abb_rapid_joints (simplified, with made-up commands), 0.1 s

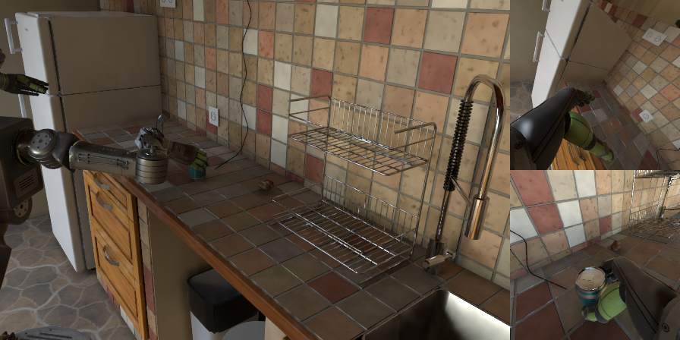R joints -45 83 41 123 24 -88 144, 425 -557 980, 68 -20 -71, -18 -98 10, 62, tips 15 9 124, 21 86 125, 3 86 125, -12 81 122, -27 82 109. L joints 90 37 -50 134 51 -93 139, 434 34 1225, 44 -81 -40, -87 -49 4, 96, tips 15 12 123, 21 -106 124, 4 -106 125, -13 -107 122, -28 -104 102. Torso joints 378. Camera -1077 -994 1578, 92 13 -38, 15 -99 2
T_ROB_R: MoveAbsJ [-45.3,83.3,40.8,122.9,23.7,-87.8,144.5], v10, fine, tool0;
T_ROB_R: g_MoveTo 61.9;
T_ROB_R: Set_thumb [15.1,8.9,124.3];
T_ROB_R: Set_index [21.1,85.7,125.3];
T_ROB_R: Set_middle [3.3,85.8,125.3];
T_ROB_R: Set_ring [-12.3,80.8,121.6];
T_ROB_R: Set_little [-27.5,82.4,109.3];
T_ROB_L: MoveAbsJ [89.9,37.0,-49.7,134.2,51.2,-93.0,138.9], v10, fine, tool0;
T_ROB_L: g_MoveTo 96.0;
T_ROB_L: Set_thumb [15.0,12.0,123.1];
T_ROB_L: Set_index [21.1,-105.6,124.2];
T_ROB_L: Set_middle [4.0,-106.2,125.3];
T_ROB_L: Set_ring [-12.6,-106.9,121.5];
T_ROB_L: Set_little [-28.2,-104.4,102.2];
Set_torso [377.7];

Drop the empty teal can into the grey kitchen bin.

T_ROB_R: MoveAbsJ [-44.7,82.7,41.6,123.2,24.1,-88.3,143.1], v40, fine, tool0;
T_ROB_R: g_MoveTo 45.8;
T_ROB_R: Set_thumb [15.2,21.2,124.2];
T_ROB_R: Set_index [21.1,79.2,125.3];
T_ROB_R: Set_middle [4.2,83.1,125.4];
T_ROB_R: Set_ring [-12.3,81.1,121.6];
T_ROB_R: Set_little [-27.5,82.9,109.4];
